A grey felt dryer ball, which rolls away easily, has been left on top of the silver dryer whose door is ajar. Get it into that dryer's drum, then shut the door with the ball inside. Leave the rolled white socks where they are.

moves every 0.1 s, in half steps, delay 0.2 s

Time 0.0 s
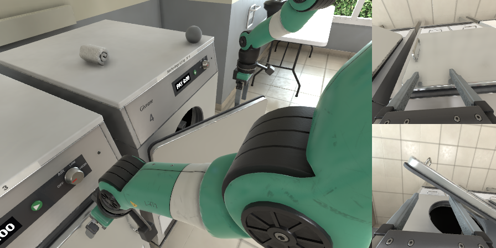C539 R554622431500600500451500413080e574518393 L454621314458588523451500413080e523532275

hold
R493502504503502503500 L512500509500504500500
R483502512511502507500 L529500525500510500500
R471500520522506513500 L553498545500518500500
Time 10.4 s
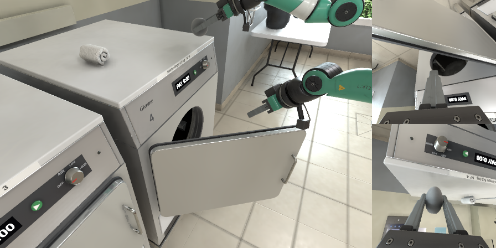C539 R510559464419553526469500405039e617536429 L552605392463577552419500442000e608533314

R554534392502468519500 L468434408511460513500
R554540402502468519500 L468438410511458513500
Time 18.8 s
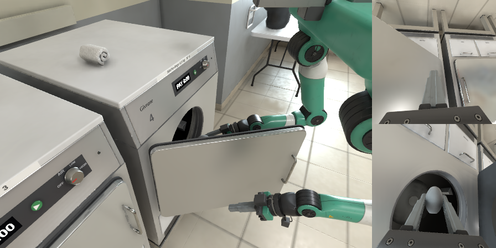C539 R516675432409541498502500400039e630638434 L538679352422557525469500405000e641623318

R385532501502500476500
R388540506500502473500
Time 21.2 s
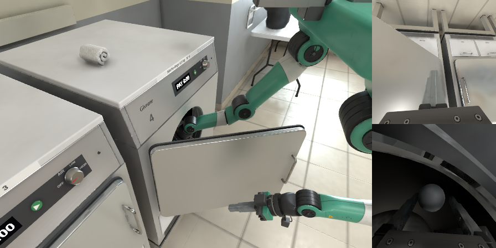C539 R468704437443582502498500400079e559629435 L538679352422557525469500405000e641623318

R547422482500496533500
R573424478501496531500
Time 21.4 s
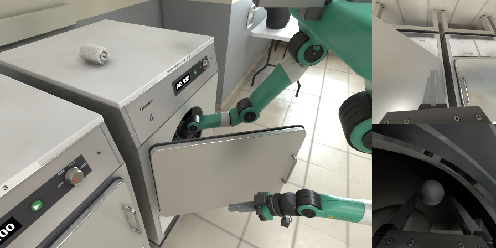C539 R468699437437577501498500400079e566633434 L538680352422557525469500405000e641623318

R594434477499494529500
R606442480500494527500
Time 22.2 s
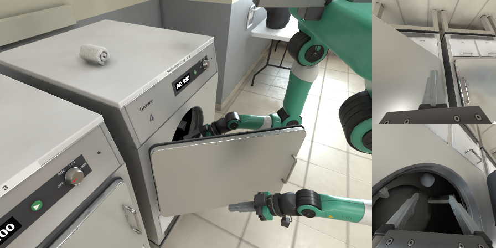C539 R499679431416554498503501400079e612642434 L538679352422557526469500405000e641623318

R598490505500502508500
R575492503500500508500
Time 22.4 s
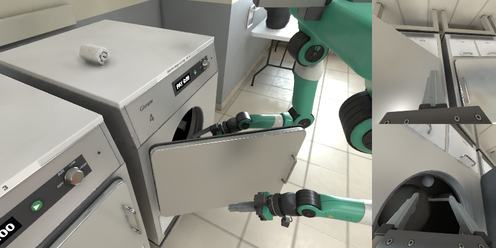C539 R509677431414551498503500400079e623640434 L539680352422557526469500405000e641623318

R545494502
hold
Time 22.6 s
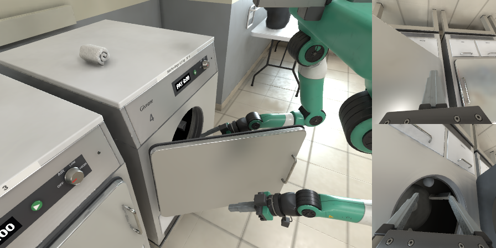C539 R519676432413549498502500400079e633636434 L539680352422557526469500405000e641623318

hold
hold
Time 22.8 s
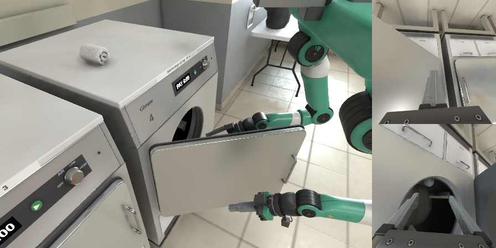C539 R524676432412548498502501400079e638634434 L539680352422557526469500405000e641623318

hold
R515504524500510498500
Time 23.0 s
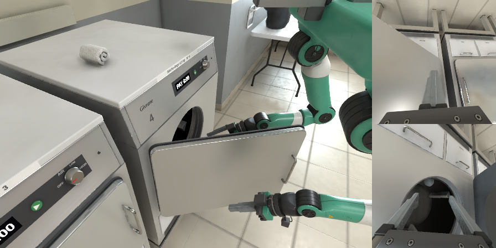C539 R524676432412547498502501400079e639633434 L538679352422557525469500405000e641623318

R529506550499520498500 L501500502500502500500
R545508579499532496500 L511494515500508500500
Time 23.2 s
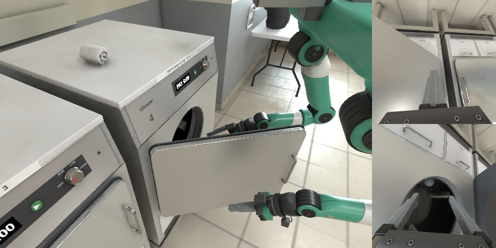C539 R525676432412547498502501400079e639633434 L538679352422557525469500405000e641623318

R555510595499540496500 L524490530500518500500
R558510602501544496500 L534484547500528500500
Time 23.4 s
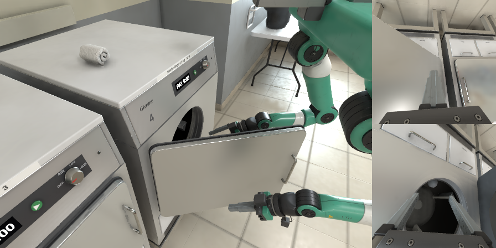C539 R527676437412548504495500400079e641633432 L539679352422557526468500405000e641623318

R558510602501546496500 L541482559500536500500
R556508602500546498500 L536482564500538500500
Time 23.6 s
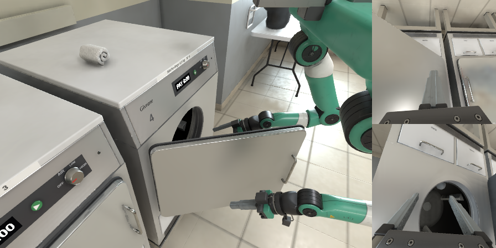C539 R532677445414549514483500401079e643631428 L541678355424557530463500407000e641623316

R556508602500548500500 L528486564500536498500
R557508598500548500500 L515490567500532498500e452516458
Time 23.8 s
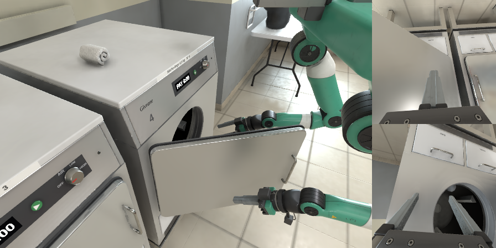C539 R537678454417550526470500405079e644629422 L544677360428557539453500412000e641621311

R560510594500548500500 L508494572500530500500e442526466
R565510591500548498500 L509494584500534500500
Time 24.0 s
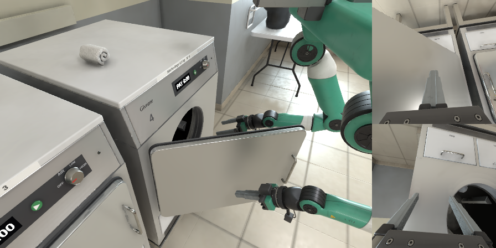C539 R542679462422550537457500410079e643628416 L547676366432557546444500417000e638621306

R569510588500548498500 L516494598500538500500
R574508587500548498500 L519490618500540500500
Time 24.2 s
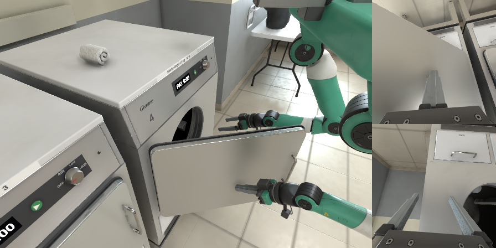C539 R547679470428550547445500416079e641628410 L547675372436558551437500422000e633623303

R577508582502548500500 L518490625500538500500
R581508573502546500500 L509490627500534498500
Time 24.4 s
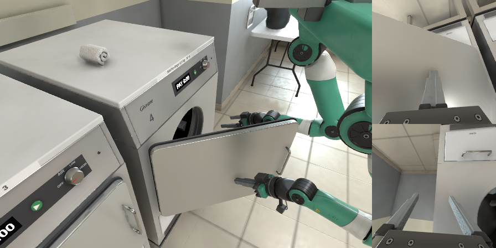C539 R553680477436551557434500425079e638628405 L548674380443558559428500430000e627627301

R583508567500544500500 L503490628500530498500
R573508554500538500500 L494490628500524498500
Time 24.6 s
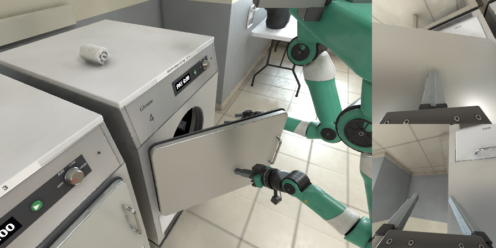C539 R560681484444550566424500435079e633628401 L550674391450558564421499439000e618631301

R558506542500530500500 L485490626500518500500
R537504525500518500500 L475490622500514500500
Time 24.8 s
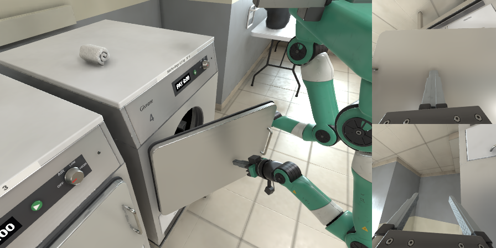C539 R567682489453550573416500446079e628629397 L550673403456558569416500446000e611636307

L467490620500510500500
L462492616
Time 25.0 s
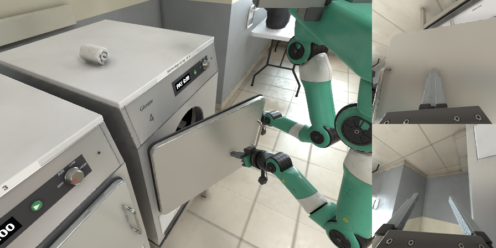C539 R571682492458550576412500452079e624629395 L549672411459558570414500449000e605639315

L455490613502504500500
L453492604
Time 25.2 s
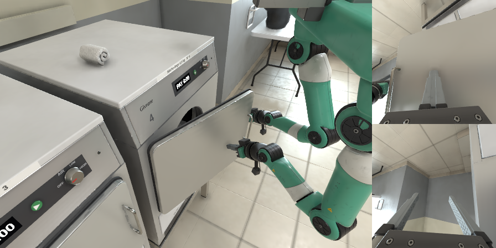C539 R573682493461550577411500455079e622629394 L545671424461558572412500453000e599642324

L451492593
L451494575
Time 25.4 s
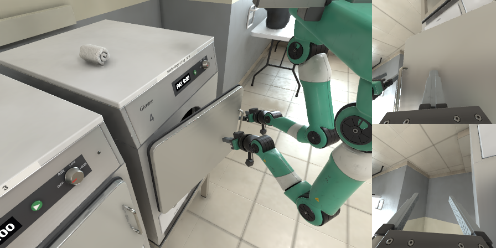C539 R573682494461550577411500455079e621629394 L542671434462557572411500454000e594643333

L453496559500498500500
L457498543500496500500
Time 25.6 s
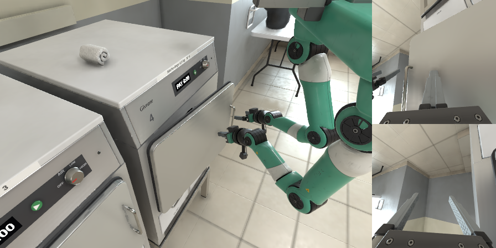C539 R573682494461550577411500455079e621629394 L538670440462557573411500454000e590642342

L461498534
L462498528500496500500
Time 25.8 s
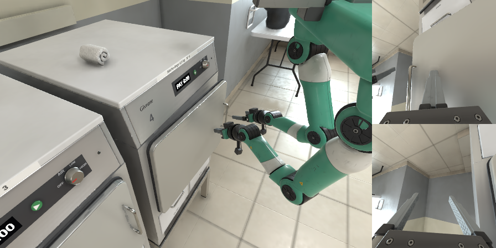C539 R573682494461550577411500455079e621629394 L533670447462557573412500453000e586641348

L461498528500496500500
L463498524
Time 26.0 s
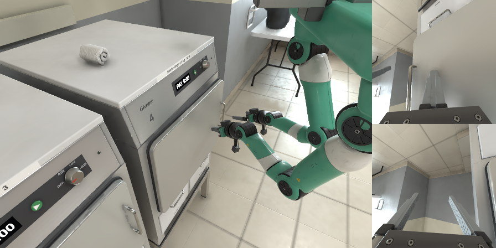C539 R573683493461551577411500455079e621629394 L531670449461558572412500452000e584640352

L468498521
L478498515501498502500
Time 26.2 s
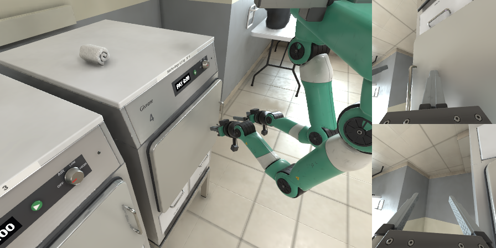C539 R574683492461551577411500455079e621629394 L529670450461558571413500452000e583639354

hold
hold
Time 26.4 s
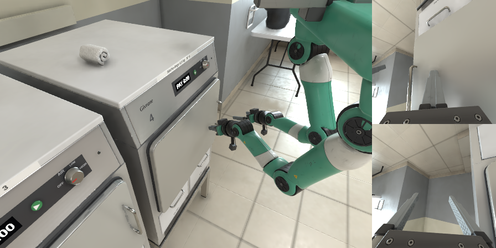C539 R574683493461551577411500455079e621629394 L528670451461558571413500451000e582639355

hold
hold
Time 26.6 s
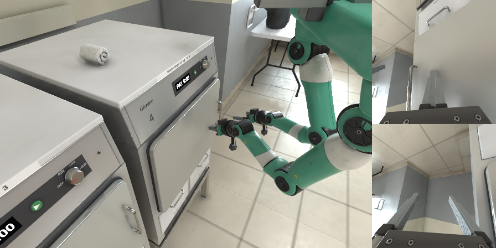C539 R574683493461551577411500455079e621629394 L528670451460558571413500451000e582639355

L502498499501502502500
L523498483
L553498459503506503500
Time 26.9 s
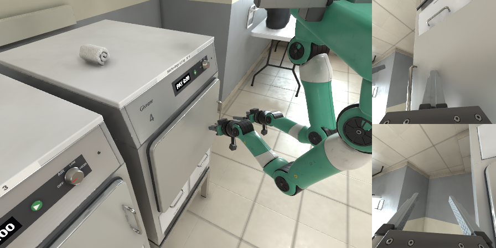C539 R574683493461551577411500455079e621629394 L528670451460558571413500451000e582639355

L582502433504508501540
L585502417504508501540
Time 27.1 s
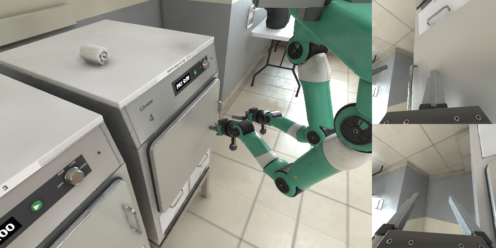C539 R572682494461550577411500455079e621629394 L529669450460557572412500452000e583640353

L572500414504506501540
L551498424503504503540
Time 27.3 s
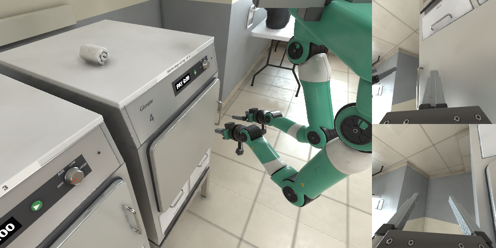C539 R573682493461551577411500455079e621629394 L537669444462556573411500454000e587641347

L538498437501502502540
L521500462502500500540
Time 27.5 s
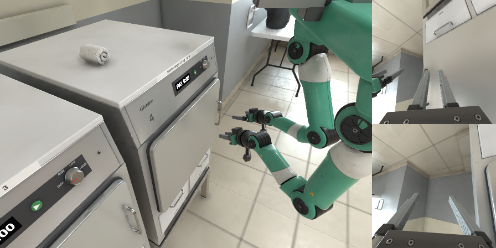C539 R573682493461551577411500455079e621629394 L542669438463556574411500455022e592643338

L508500483500500500529
L501500496
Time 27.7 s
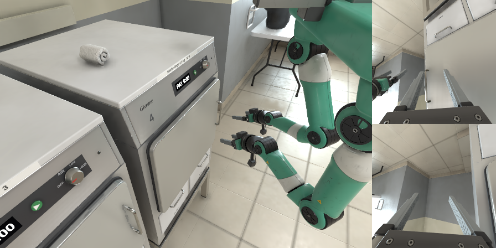C539 R573682493461551577411500455079e621629394 L546669431463555575410500456058e595643331

hold
hold
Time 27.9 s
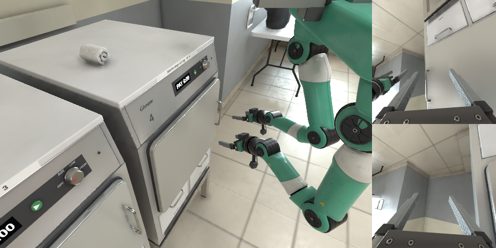C539 R573682493461550577411500455079e621629394 L547669430463555575410500456080e596643329

hold
hold
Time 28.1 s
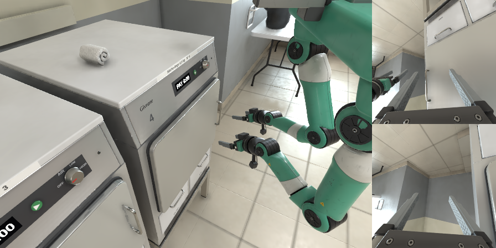C539 R573682493461550577411500455079e621629394 L547669430463555575410500456080e596643329

hold
hold
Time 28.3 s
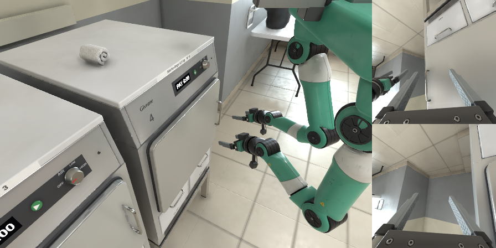C539 R573682493461550577411500455079e621629394 L547669429463555575410500456080e596643329

hold
hold
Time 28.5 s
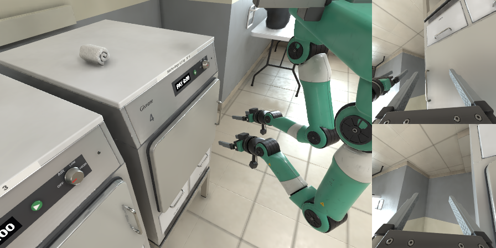C539 R573682493461550577411500455079e621629394 L547669429463555575410500456080e596643329

hold
hold
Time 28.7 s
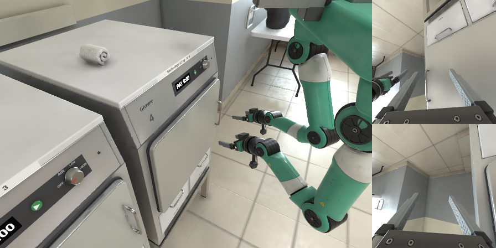C539 R573682493461550577411500455079e621629394 L547669429463555575410500456080e596643329

done
